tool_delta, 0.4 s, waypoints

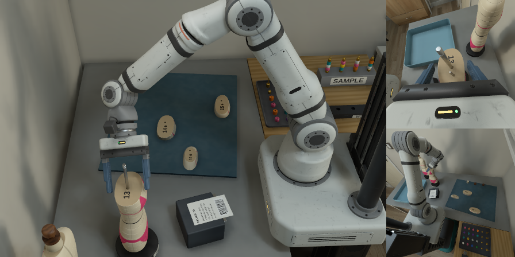R -160 881 705, 9 70 -71, -99 12 -1, 81. Base. Camera 1153, 0 70 72, 100 0 0

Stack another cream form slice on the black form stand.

R473497433500500500497
